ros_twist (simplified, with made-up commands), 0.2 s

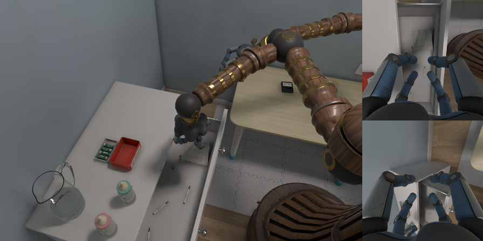R 750 115 324, 46 46 -76, -88 11 -46, 60, tips 0 -40 179, 40 0 179, 0 40 179, -40 0 179. L 515 447 297, 18 -17 -97, -1 -98 17, 46, tips 0 33 179, 33 0 179, 0 -33 179, -32 0 179. Camera -5 758 1209, 54 -27 -80, -48 -88 -2

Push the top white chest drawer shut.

right_twist: {linear: {x: -0.001, y: -0.002, z: 0.001}, angular: {x: 0.00, y: 0.00, z: 0.00}}
right_gripper: {position: 0.061}
right_thumb: {thumb_x: 0.000, thumb_y: 0.000, thumb_z: 0.000}
right_index: {index_x: 0.000, index_y: 0.000, index_z: 0.000}
right_middle: {middle_x: 0.000, middle_y: 0.000, middle_z: 0.000}
right_ring: {ring_x: 0.000, ring_y: 0.000, ring_z: 0.000}
left_twist: {linear: {x: -0.001, y: -0.002, z: 0.002}, angular: {x: 0.00, y: 0.00, z: 0.00}}
left_gripper: {position: 0.046}
left_thumb: {thumb_x: 0.000, thumb_y: 0.000, thumb_z: 0.000}
left_index: {index_x: 0.000, index_y: 0.000, index_z: 0.000}
left_middle: {middle_x: 0.000, middle_y: 0.000, middle_z: 0.000}
left_ring: {ring_x: 0.000, ring_y: 0.000, ring_z: 0.000}
